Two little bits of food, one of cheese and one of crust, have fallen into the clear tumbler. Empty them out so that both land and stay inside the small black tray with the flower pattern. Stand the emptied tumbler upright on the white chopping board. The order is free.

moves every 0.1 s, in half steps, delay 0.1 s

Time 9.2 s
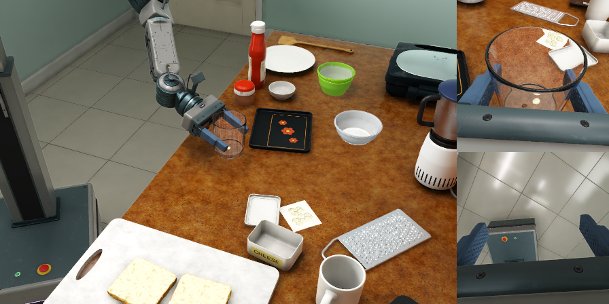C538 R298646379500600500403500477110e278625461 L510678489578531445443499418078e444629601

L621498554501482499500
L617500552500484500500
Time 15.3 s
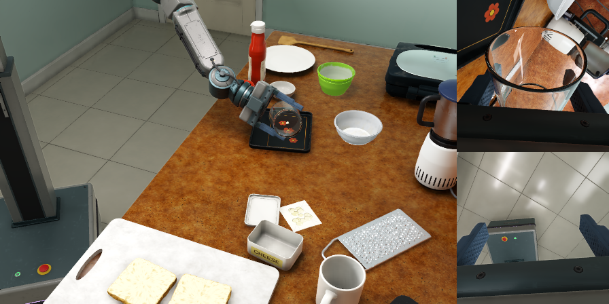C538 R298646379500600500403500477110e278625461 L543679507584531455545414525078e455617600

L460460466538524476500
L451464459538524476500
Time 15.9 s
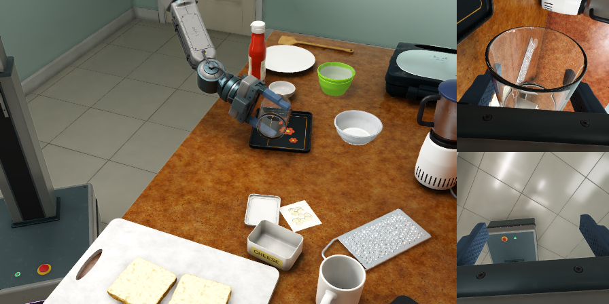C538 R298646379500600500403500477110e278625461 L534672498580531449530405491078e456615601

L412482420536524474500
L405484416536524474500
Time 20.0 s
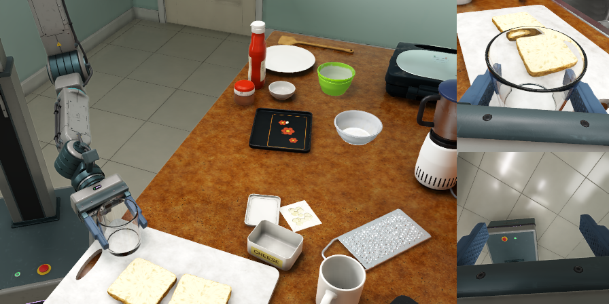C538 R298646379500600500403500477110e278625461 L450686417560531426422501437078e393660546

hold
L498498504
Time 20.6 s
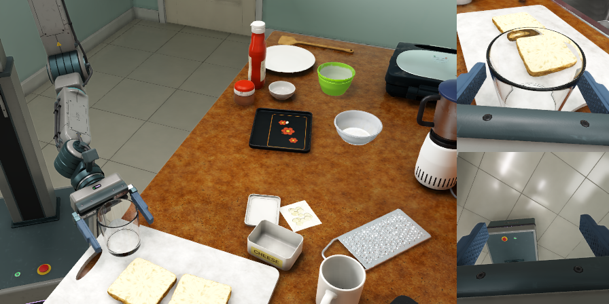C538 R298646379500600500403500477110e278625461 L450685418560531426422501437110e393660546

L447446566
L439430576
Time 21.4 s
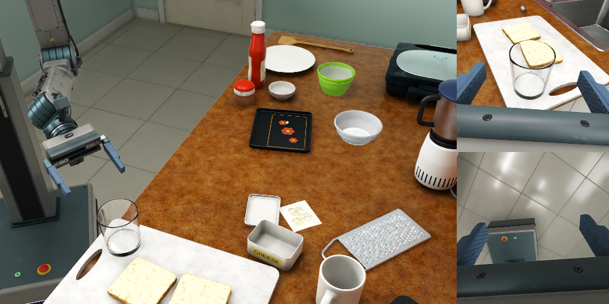C538 R298646379500600500403500477110e278625461 L434665437560531426422501437110e381663565

hold
hold
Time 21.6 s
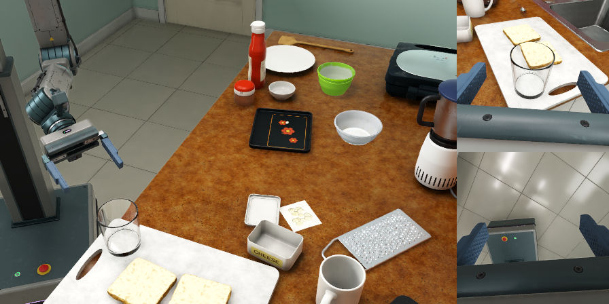C538 R298646379500600500403500477110e278625461 L434664438560531426422501437110e381663566

hold
hold
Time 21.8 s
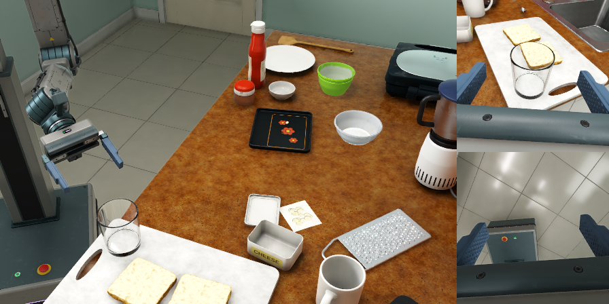C538 R298646379500600500403500477110e278625461 L434664438560531426422501437110e381663566

hold
L499498501
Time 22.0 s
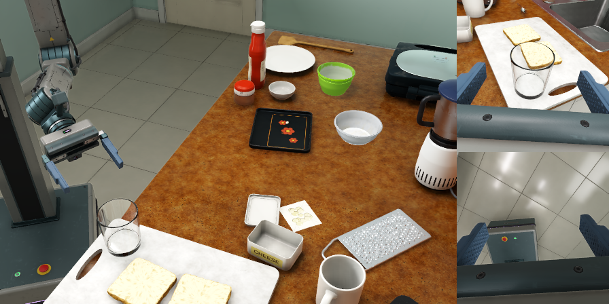C538 R298646379500600500403500477110e278625461 L434664438560531426422501437110e381663566

hold
hold
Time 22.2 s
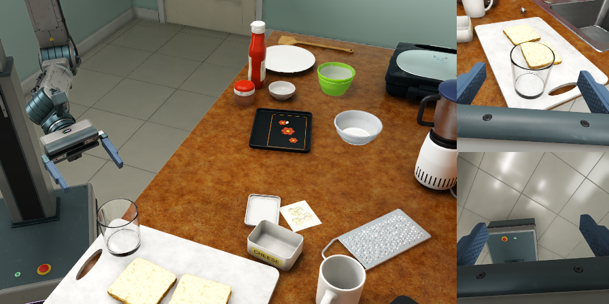C538 R298646379500600500403500477110e278625461 L434664438560531426422501437110e381663566

hold
hold
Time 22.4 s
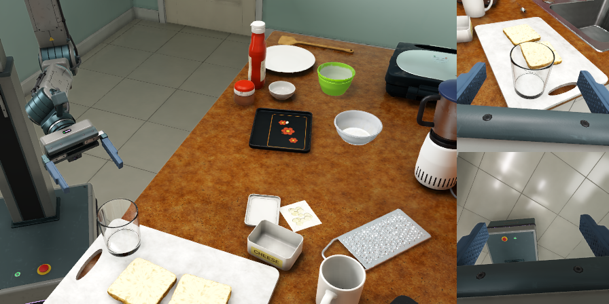C538 R298646379500600500403500477110e278625461 L434664438560531426422501437110e380663566

done
